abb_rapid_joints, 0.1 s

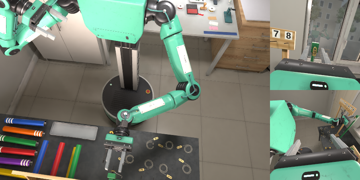R joints 58 46 -3 136 -57 89 -5, 336 -170 762, 5 85 -53, 99 2 13, 110. L joints 52 31 -58 95 -36 -54 -97, 801 174 577, 98 5 18, 5 -100 -1, 40. Torso joints 885. Camera 852 269 1343, -45 -10 -89, -21 98 0
T_ROB_R: MoveAbsJ [58.4,46.3,-3.1,136.0,-57.3,88.8,-4.8], vmax, fine, tool0;
T_ROB_R: g_MoveTo 110.0;
T_ROB_L: MoveAbsJ [52.3,31.1,-58.2,95.4,-36.1,-53.7,-97.1], vmax, fine, tool0;
T_ROB_L: g_MoveTo 39.6;
Set_torso [884.6];

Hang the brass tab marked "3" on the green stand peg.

T_ROB_R: MoveAbsJ [58.4,46.3,-3.1,136.0,-57.3,88.8,-4.7], vmax, fine, tool0;
T_ROB_L: MoveAbsJ [52.4,31.9,-59.0,97.0,-35.8,-55.0,-97.0], vmax, fine, tool0;
T_ROB_L: g_MoveTo 54.6;
